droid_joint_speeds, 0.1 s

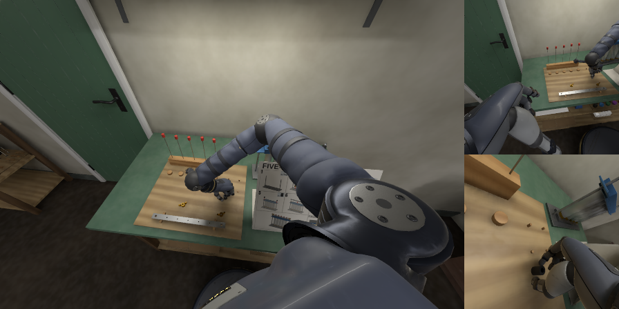R joints 76 27 -118 93 71 -96 154, 422 -220 27, -25 -2 -97, 11 -99 -1, 13, tips 15 27 124, 15 67 125, 6 43 74, -10 40 66, -21 39 60. L joints 2 66 21 111 107 -87 1, 401 341 332, -25 -43 -87, -87 50 0, 72, tips 15 12 123, 16 -105 124, 6 -43 74, -10 -40 66, -22 -39 60. Torso joints 758. Base. Head -35 47. Camera 116 -45 689, 56 -39 -73, -57 -82 0

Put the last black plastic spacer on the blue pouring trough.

[-0.01, 0.00, 0.00, -0.03, -0.01, 0.01, -0.03, 0.89, 0.000, 0.029, 0.000, 0.005, -0.044, 0.003, 0.000, 0.000, 0.000, 0.000, 0.000, 0.000, 0.000, 0.000, 0.000, 0.00, 0.00, 0.00, 0.00, 0.00, 0.00, 0.00, 0.25, 0.000, 0.000, 0.000, 0.000, 0.000, 0.000, 0.000, 0.000, 0.000, 0.000, 0.000, 0.000, 0.000, 0.000, 0.000, 0.000, 0.000, 0.000, 0.00, 0.00, 0.00]
